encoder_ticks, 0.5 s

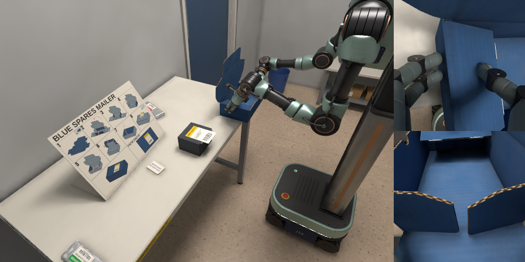R joints 16 0 62 70 -86 -11, 493 -16 37, 0 94 -34, 100 0 0, 126, tips 0 -86 137, 12 90 136, -12 88 136. L joints -4 8 112 25 -77 91, 504 198 72, 49 -31 -82, -12 -95 28, 41, tips 0 30 146, 12 -28 146, -12 -28 147. Torso joints 761. Base. Camera 85 1110 750, 44 -62 -64, -84 -54 -6
2234,2046,2752,2847,1069,1920,126,0,-86,137,12,90,136,-12,88,136,2006,2139,3327,2333,1168,3087,41,0,30,146,12,-28,146,-12,-28,147,761,0,0,2048

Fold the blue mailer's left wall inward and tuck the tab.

2235,2046,2751,2846,1068,1921,126,0,-84,137,12,88,137,-12,86,138,1976,2032,3296,2147,1282,3048,40,0,28,145,12,-28,146,-12,-28,147,761,0,0,2048
